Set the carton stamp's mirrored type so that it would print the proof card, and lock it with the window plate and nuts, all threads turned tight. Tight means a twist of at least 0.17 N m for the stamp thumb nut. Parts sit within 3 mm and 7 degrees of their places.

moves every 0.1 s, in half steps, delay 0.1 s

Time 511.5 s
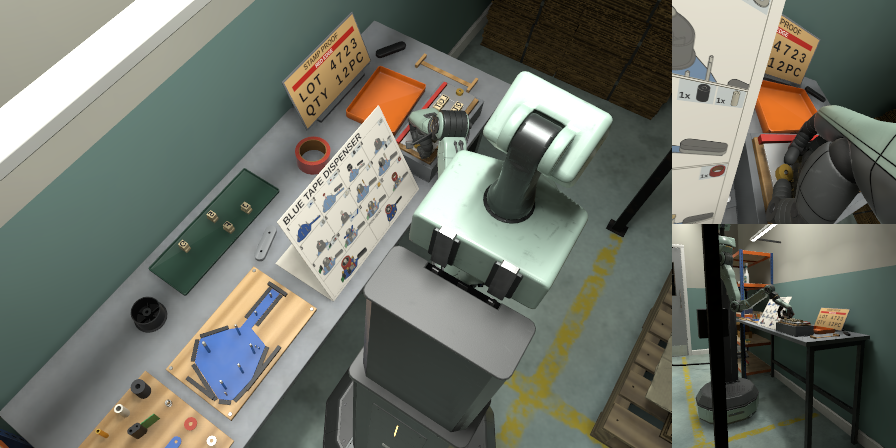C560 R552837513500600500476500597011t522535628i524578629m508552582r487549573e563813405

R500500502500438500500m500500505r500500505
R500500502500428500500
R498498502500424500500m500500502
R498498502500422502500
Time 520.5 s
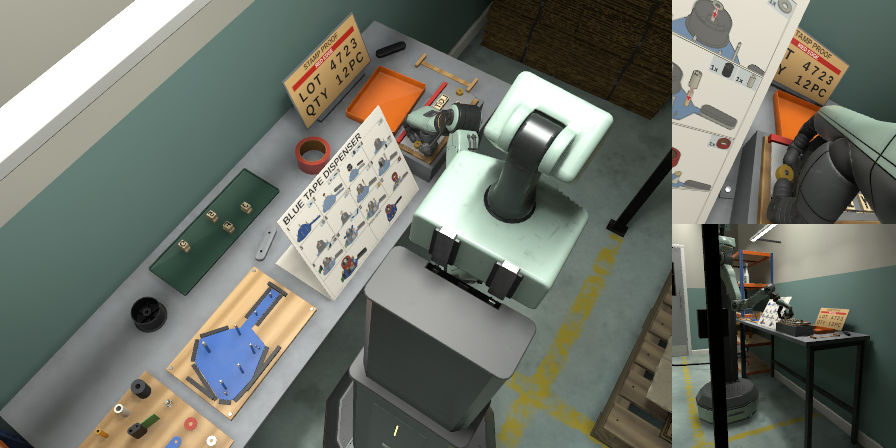C560 R551837513500600500448500586009t522536628i524575630m508553585r487548575e566811411

R498498502500420500500t500501500i500501500m500500502r500500502
R500500502498418502500i499500501m500500505r500500504
R498500502498424502500
R498498500498440500500t501506498i501495498m499500500r500501500
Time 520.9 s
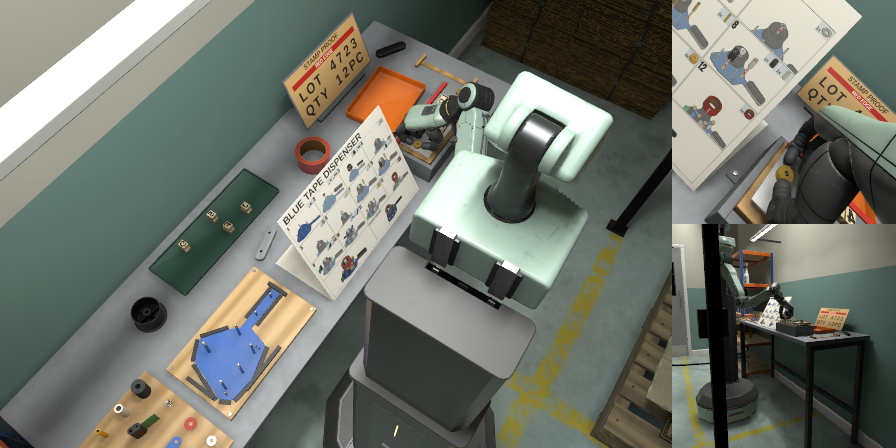C560 R551837513500600501406500533010t522536628i524577630m508553587r487548577e570803426

R498498500498486500500t501511496i502490495m500500496r500500497
R500498500500536500500t501514494i502488494r500500496
R500498498500566500500t501510496i501493497m500500496r500500497
R502498498500580500500m500500496r500500497
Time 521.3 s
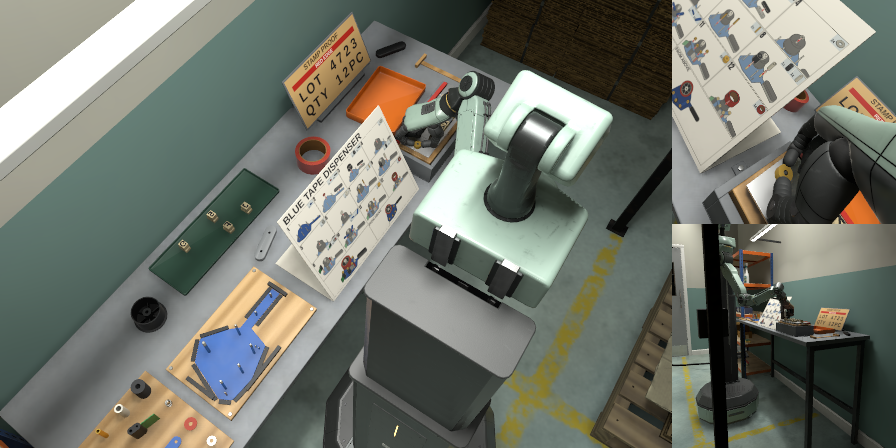C560 R551837513500600500401500516006t522538628i524573629m508553586r487548577e570801429

R502500500500582500500i501494498m500500496r500500497
R500500500500580500500t502507497i501495498m500500496r500501497
R500500498500578500500t502506498i501496499m500500496r500501497
R500500498500574500500t502504498i500497499
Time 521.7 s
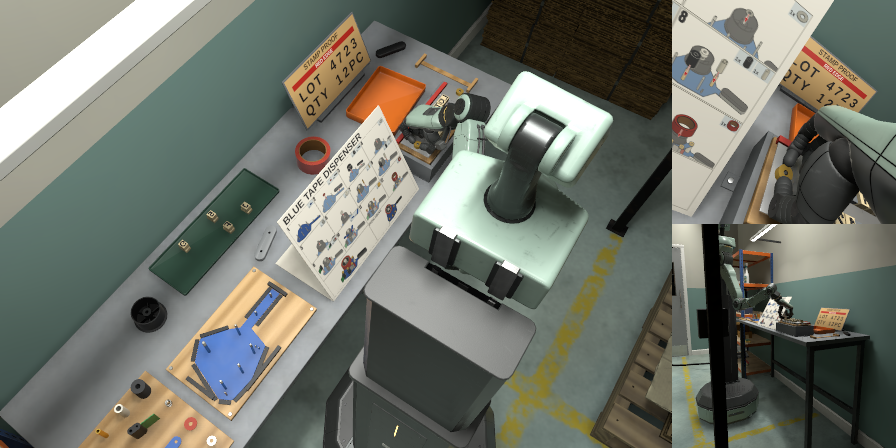C560 R551837513500600499432500573005t521539628i524573629m508553581r487549572e567809415

R500500498502564498500t501501499i500499499m500500501r500499500
R500500498502554498500t500499500i500500499m500500503r500499502
R500502498500532500500
Rt500499501i500501500
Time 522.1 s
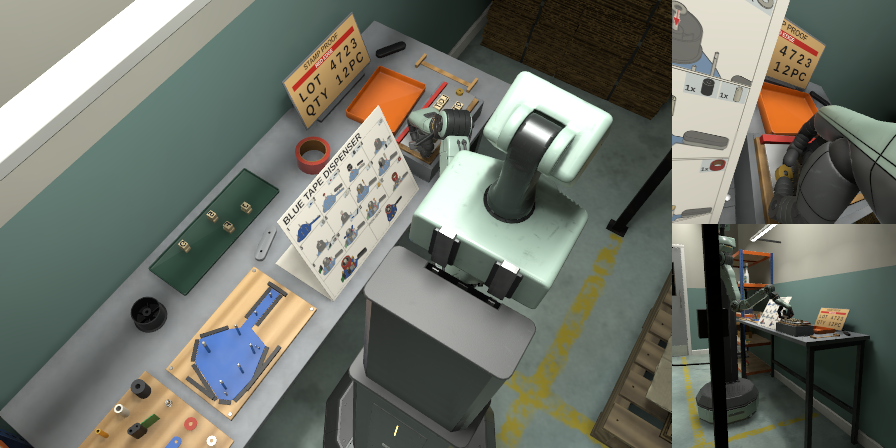C560 R552837513499600500475500597006t521538628i524574629m508553580r487549571e563813405

R502502500500502498500t501498500
Rt500497501i499502500
R500500500t500498500i499502500
R498500500500498500500i500502500
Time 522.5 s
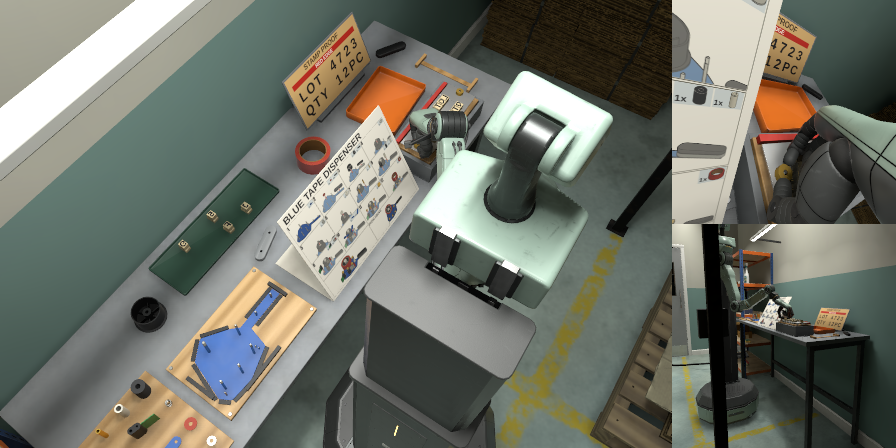C560 R552837513500600500479500598009t521536628i524575629m508553581r487549572e563813405

R498500500500480500500m500500502r500500502
R500502500500456500500t501499500i500501501m500500505r500500505
R500502502500440500500m500500506r500500505
R498502502500432500500m500500505r500500504
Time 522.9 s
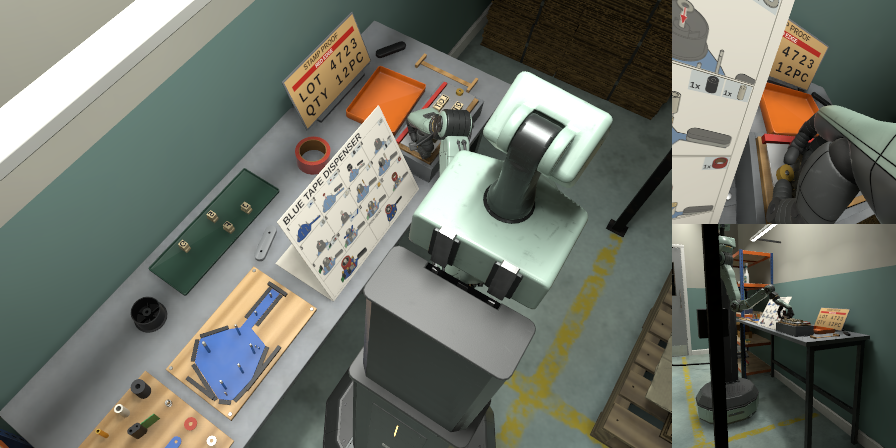C560 R551837513500600500468500595011t521535628i524577629m508553582r487548574e564813407

R498502500500430502500m500500503r500500503
R498502500498434502500m500500502
R498502500498456500500t500504501i500497501
R500502500500484500500t500505500i500496501
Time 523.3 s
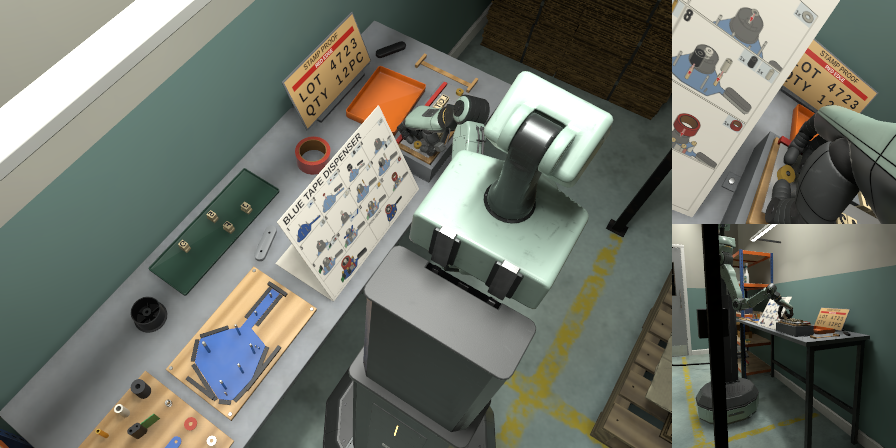C560 R551838513500600500422500563012t522534628i524578630m508552589r487548579e568808417

Rt500499500i500496501
Ri501496500
Ri501495500
Rt501505498i501496498r500500499
